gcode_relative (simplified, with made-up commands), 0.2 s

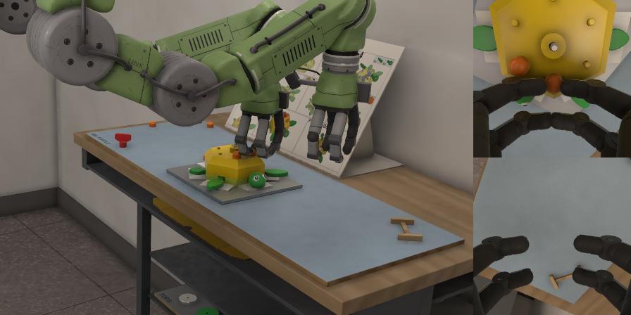R 494 -250 130, 0 0 -100, 84 54 0, 40, tips 19 -28 131, 18 28 131, -18 28 131, -18 -28 131. L 501 -43 69, 0 0 -100, 87 49 0, 11, tips 18 14 130, 18 -13 130, -18 -6 128, -18 6 128. Base. Camera -344 -1142 522, 55 77 -31, 82 -57 5

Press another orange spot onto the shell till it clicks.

T1 G91 G1 X0.0 Y0.3 Z0.1 A0.0 B0.0 C0.0 S39.8
T2 G91 G1 X-0.1 Y-0.2 Z-1.8 A0.0 B0.0 C0.0 S0.0
T2 M100 (thumb) -0.5 -1.3 -0.8
